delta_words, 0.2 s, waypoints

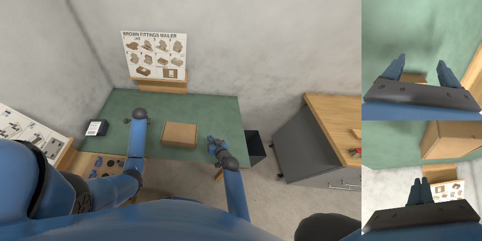R 173 720 375, -21 50 84, -97 0 -24, 4. L -244 759 500, -16 92 34, 1 -35 94, 76. Base. Head 8 55. Camera 915, 0 82 57, 100 0 0

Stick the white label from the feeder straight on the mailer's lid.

R right 0 open 3 L left 52 up 7 near 4 tipaway 4 ccw 2 tipleft 2 B500500500 E500500
